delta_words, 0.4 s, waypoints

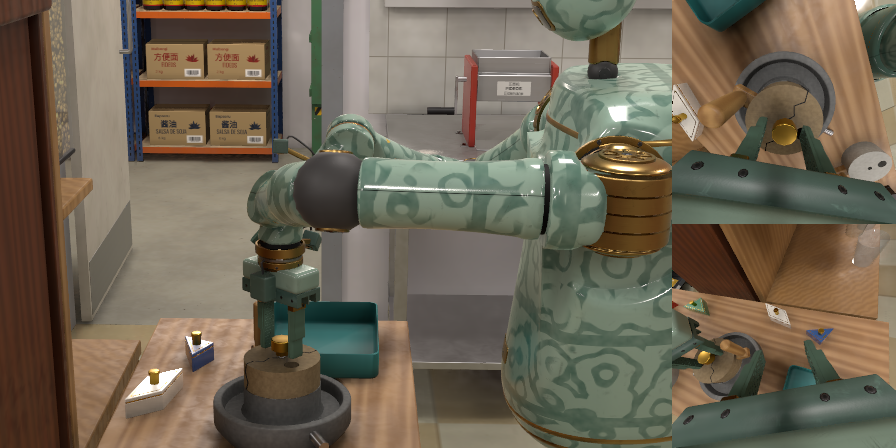R -106 517 1630, -62 73 -29, -42 0 91, 55. L -76 604 1439, 0 100 -1, 73 0 -68, 46. Base. Camera 740, 0 28 96, 100 0 0

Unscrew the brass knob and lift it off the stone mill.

R right 0 L right 0 cw 19 close 20 B500500500
